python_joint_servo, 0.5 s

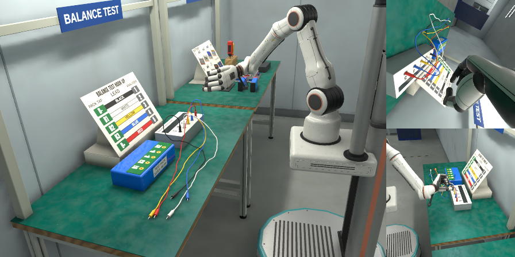R joints 44 20 114 56 96 115, 640 -179 239, 97 8 -23, -8 100 1, 7, tips 25 46 154, 25 88 157, 9 62 105, -14 57 94, -30 55 84. Torso joints 476. Base. Camera 229 1411 756, 26 -87 -42, -96 -26 -5
arm.servo_j([0.765, 0.357, 1.997, 0.983, 1.673, 2.012])
arm.gripper.move(0.007)
arm.move_thumb(0.025, 0.046, 0.154)
arm.move_index(0.025, 0.088, 0.157)
arm.move_middle(0.009, 0.062, 0.105)
arm.move_ring(-0.014, 0.057, 0.094)
arm.move_little(-0.030, 0.055, 0.084)
torso.move(0.476)
base.move(0.000, 0.000, 0.000)

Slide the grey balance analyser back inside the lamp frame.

arm.servo_j([0.766, 0.349, 1.998, 0.981, 1.675, 2.017])
arm.move_thumb(0.025, 0.047, 0.154)
arm.move_index(0.025, 0.087, 0.156)
torso.move(0.424)
